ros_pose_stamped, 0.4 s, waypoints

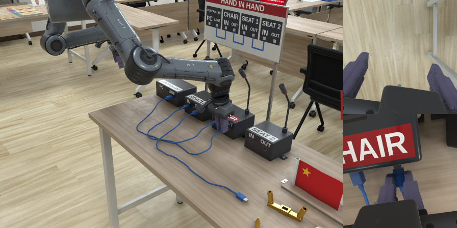R 478 -413 56, 18 6 -98, 28 -96 0, 16. L 249 350 106, 18 0 -98, 0 -100 0, 94. Camera -133 -1447 740, 32 83 -46, 93 -36 0
right_pose: {position: {x: 0.4779, y: -0.4126, z: 0.0558}, orientation: {x: -0.986, y: -0.139, z: -0.094, w: 0.016}}
right_gripper: {position: 0.0157}
left_pose: {position: {x: 0.2491, y: 0.3502, z: 0.1055}, orientation: {x: 0.996, y: -0.001, z: 0.088, w: 0.001}}
left_gripper: {position: 0.0940}

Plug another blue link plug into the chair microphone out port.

right_pose: {position: {x: 0.4968, y: -0.4077, z: 0.0557}, orientation: {x: -0.986, y: -0.138, z: -0.094, w: 0.015}}
right_gripper: {position: 0.0000}
left_pose: {position: {x: 0.2487, y: 0.3501, z: 0.1055}, orientation: {x: 0.996, y: 0.000, z: 0.088, w: 0.001}}
